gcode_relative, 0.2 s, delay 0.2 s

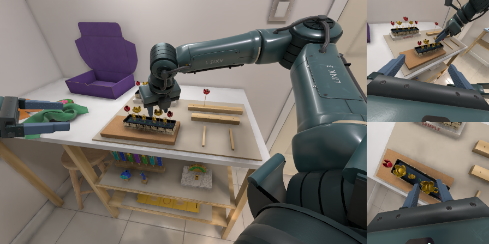R 504 -228 909, 45 -6 -89, -13 -99 0, 44. L 538 28 972, 7 -92 -38, -100 -7 0, 110. Base. Head -35 37. Camera 100 -50 1185, 65 -46 -60, -58 -82 0

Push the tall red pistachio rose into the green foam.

T1 G91 G1 X3.3 Y-33.7 Z16.2 A-0.2 B-0.2 C-0.7 S43.8
